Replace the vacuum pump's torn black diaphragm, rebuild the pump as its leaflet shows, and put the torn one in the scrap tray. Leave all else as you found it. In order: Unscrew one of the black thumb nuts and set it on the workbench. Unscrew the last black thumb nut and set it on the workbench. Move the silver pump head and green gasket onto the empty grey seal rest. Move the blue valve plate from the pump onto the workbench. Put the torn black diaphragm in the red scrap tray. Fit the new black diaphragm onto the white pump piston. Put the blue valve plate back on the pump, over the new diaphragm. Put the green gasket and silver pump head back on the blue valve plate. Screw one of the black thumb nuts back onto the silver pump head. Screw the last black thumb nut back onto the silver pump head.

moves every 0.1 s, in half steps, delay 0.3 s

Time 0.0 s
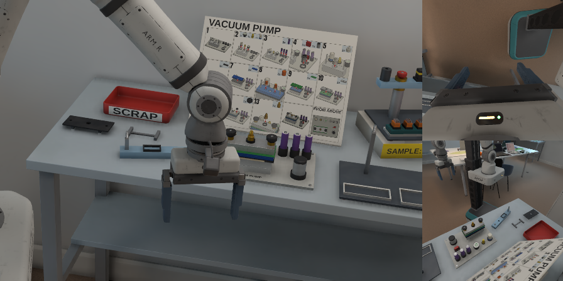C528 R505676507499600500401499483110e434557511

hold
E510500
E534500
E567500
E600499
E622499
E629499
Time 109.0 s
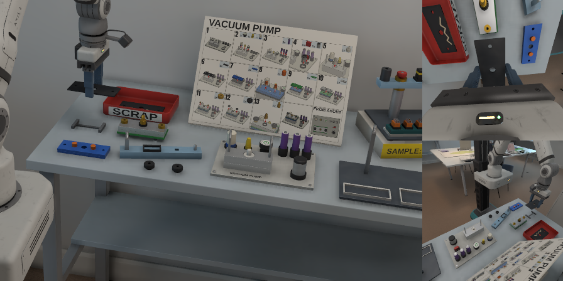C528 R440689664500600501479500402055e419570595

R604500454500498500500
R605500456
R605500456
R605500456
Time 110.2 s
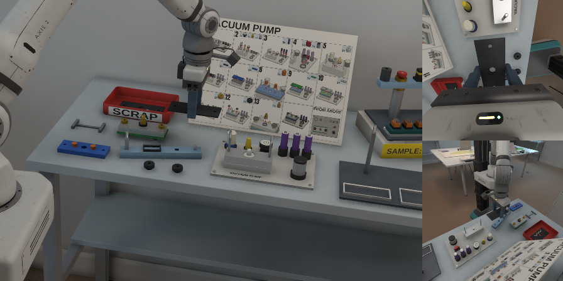C528 R506688637499600500482500402055e451577584

R584500463
R562504472
R544510482
R524518490
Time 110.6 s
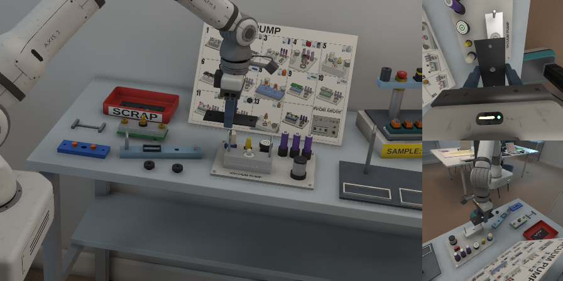C528 R527688628499600500482500402055e461584581

R511524495
R504518498
hold
hold
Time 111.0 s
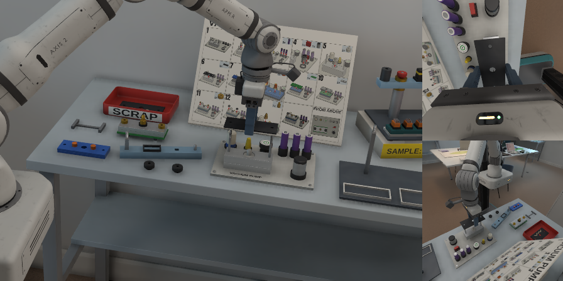C528 R535691624500600500482500402055e466589580

hold
R500500500500498500500
hold
R500498500500500500500
hold
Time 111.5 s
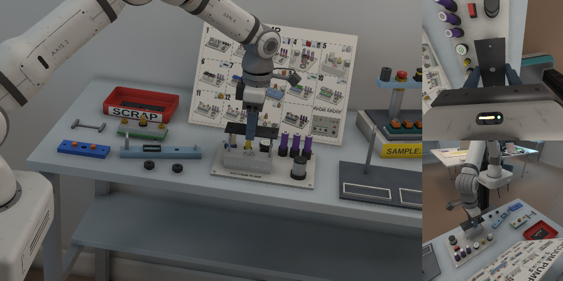C528 R536693624500600500483500402055e466589580

hold
hold
R500502500
R498506501
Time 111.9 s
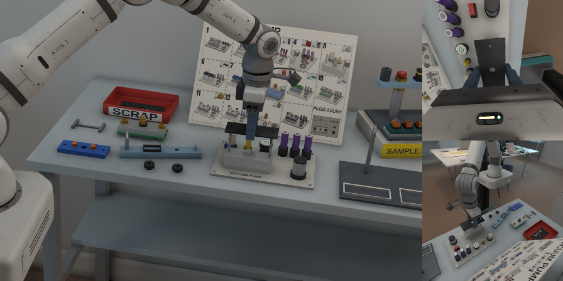C528 R536692624500600500483500401055e466589580

R497512499
R499518498
R500522500
R501528502
R500532500
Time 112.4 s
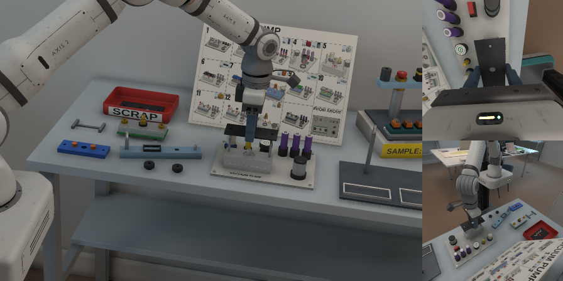C528 R535695624500600500483500401055e467590581

R500536500
R500536500
R500534500
R500530500
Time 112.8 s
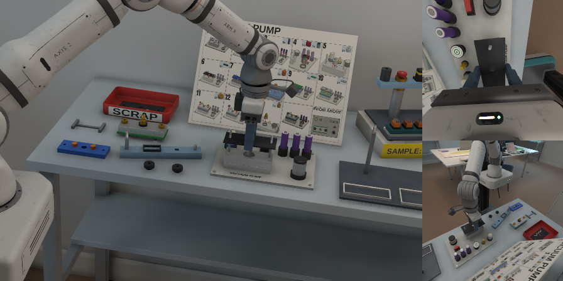C528 R535702624500600500483500401055e468593582

R502522499
R500514500
R500508500
hold
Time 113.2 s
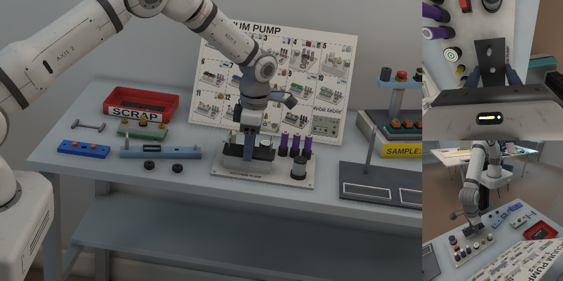C528 R536708624500600500483500401055e470596583

hold
R500500500500500500500
hold
hold
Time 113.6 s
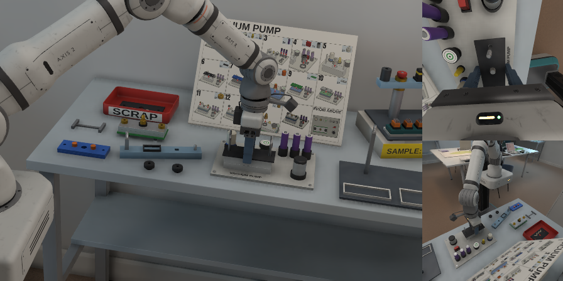C528 R536709624499600501483500401055e471597583

hold
R500500500500500500515
hold
hold
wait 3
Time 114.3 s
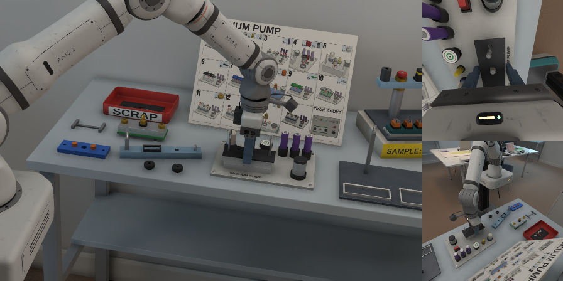C528 R536709624499600500483500401069e471597583

R500478500499500498500
R497454499
R493426499
R483414501500500500494
R457424505
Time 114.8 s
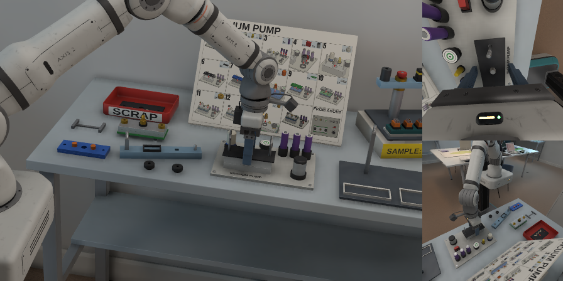C528 R536706624500600500483500401070e469594582

R425446507
R404472509
R396490511
R392500512
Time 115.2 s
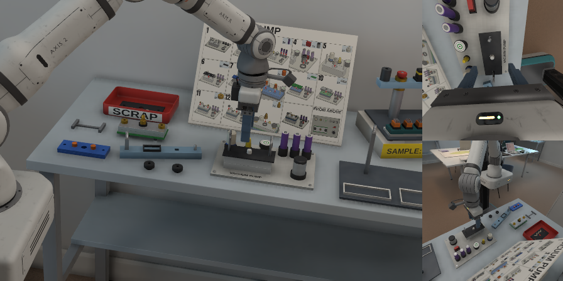C528 R529690625500600500483500401064e460582580

R392500512
R392500510
R394500510
R394500511
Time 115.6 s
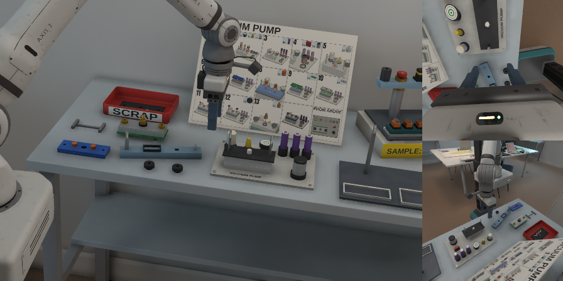C528 R507688627500600500483500401064e447572579

R394500511
R392500512
R392500512
R394500511
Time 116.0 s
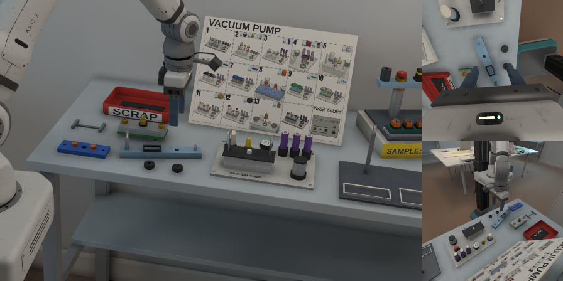C528 R485688629501600500483500401064e435566579

R394500510
R394500511501500502500
R394500511
R409504510
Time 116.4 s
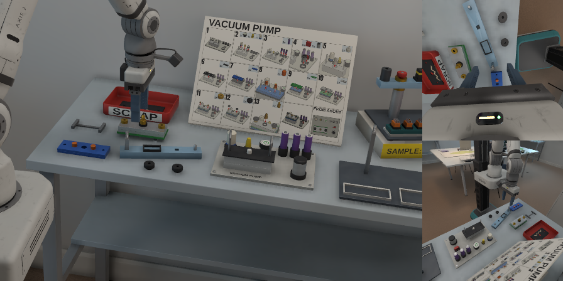C528 R463688632501600500483500401064e424561578

R423512508
R444524506
R461534505
R476544504
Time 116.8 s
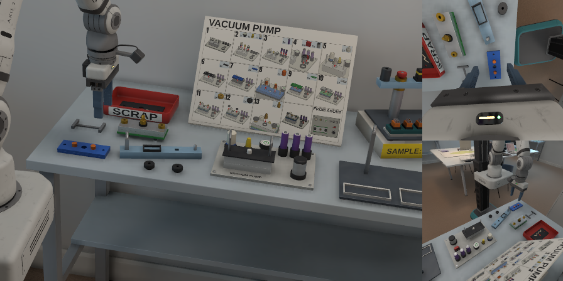C528 R442689634501600500483500401064e416559578

R486548502
R494548500
R498542501
R500524500
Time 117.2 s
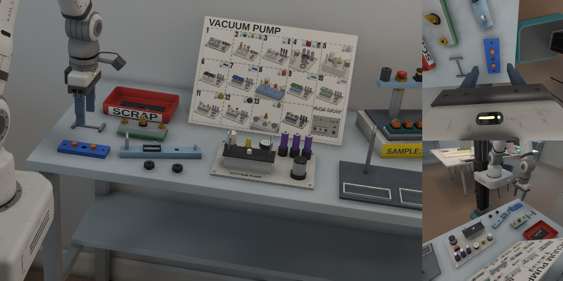C528 R434696635500600500483500401064e415562585

hold
hold
hold
hold
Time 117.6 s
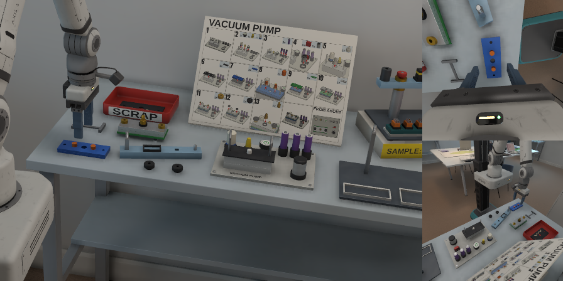C528 R434704635500600500483500401064e417565589

hold
hold
R500518500
R500534500
R500548500
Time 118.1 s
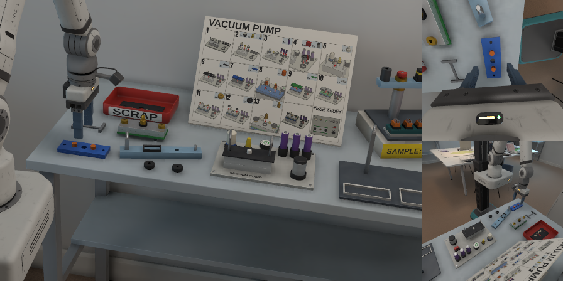C528 R434703635500600500483500401064e417565589

R500548500
R500544500
R500536500
R500522500
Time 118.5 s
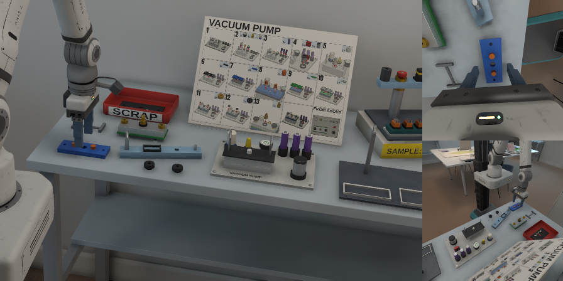C528 R434712635500600500483500401064e419570595

hold
hold
R500498500500500500477
hold
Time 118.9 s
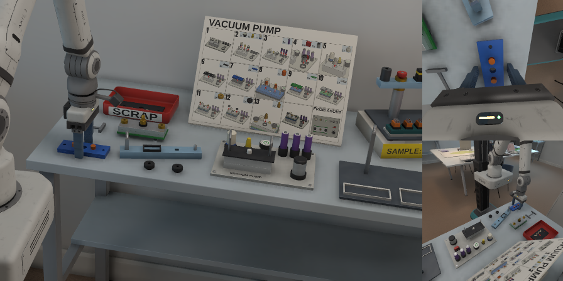C528 R434717635500600500483500401064e420573599

hold
hold
hold
hold
hold
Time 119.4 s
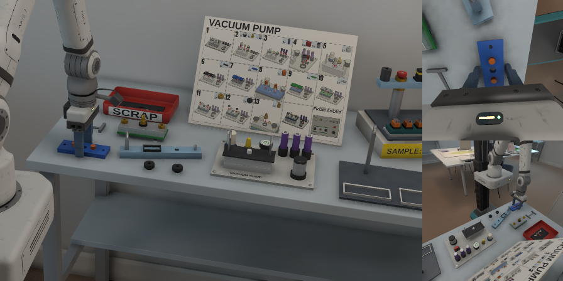C528 R434717635500600500483500401048e420573599

hold
R500480500500500500490
R499456498
R499426498
R502408499
R510398498
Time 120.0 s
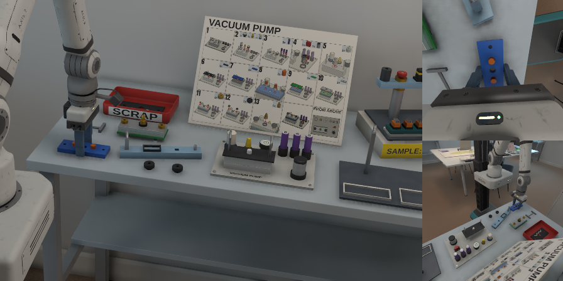C528 R434715635500600500483500401048e419570596

R524402496
R556426494
R586456493
R606482489
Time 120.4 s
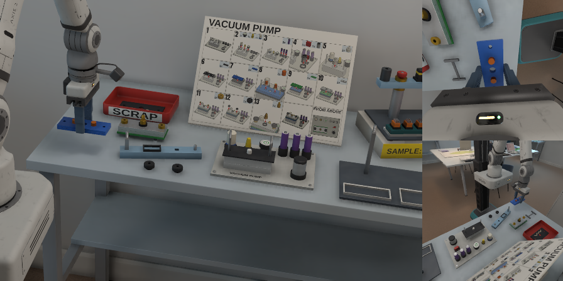C528 R435695635500600500483500401048e415560581

R612496488
R612500488
R612500488
R612500488
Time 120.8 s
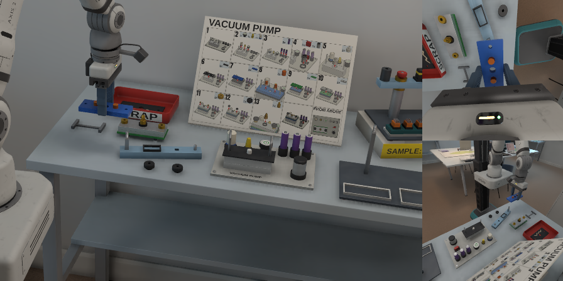C528 R453687633499600500483500401048e423561578

R612500488
R612500488
R612500488
R612500488
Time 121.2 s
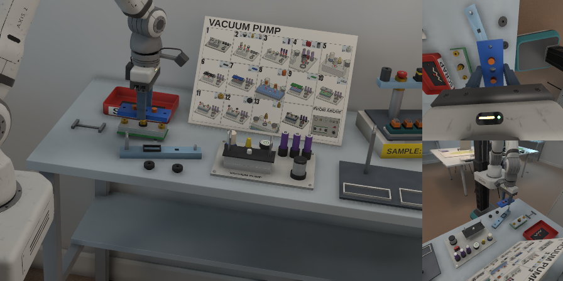C528 R477687630499600500483500401048e434565578

R613500490
R612500488
R612498488
R609498487
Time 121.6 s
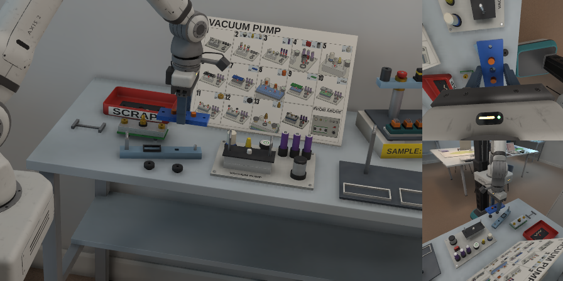C528 R500687628499600500483500401048e447572579

R604500489
R585500491
R564502493
R537512495
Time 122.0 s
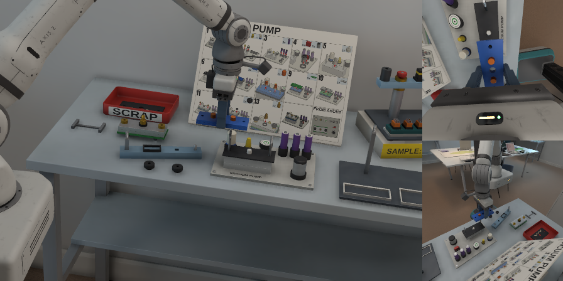C528 R521687626499600500483500401048e456579579

R519520499
R506516500
hold
hold
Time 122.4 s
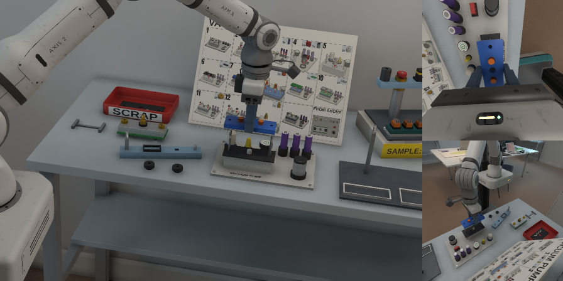C528 R535689624499600500483500401048e465588580

hold
hold
hold
hold
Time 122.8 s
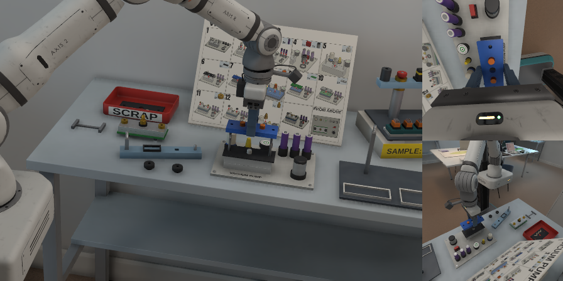C528 R536691624500600500483500401048e466588580

R500502500
R500508500
R498514501
R498516501
R500522500
R500528500
R500534500
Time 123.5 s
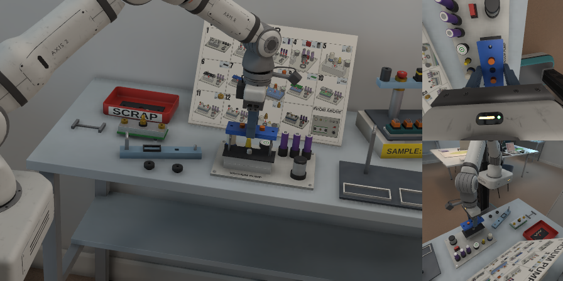C528 R536693624500600500483500401048e466589580

R500534500
R500532500
R500528500
R500522500
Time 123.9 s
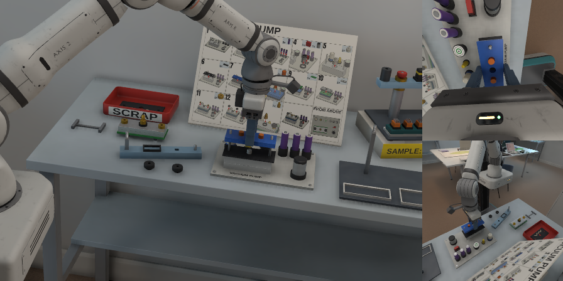C528 R536699624500600500483500401048e468592582

R500518500
R500512500
hold
hold
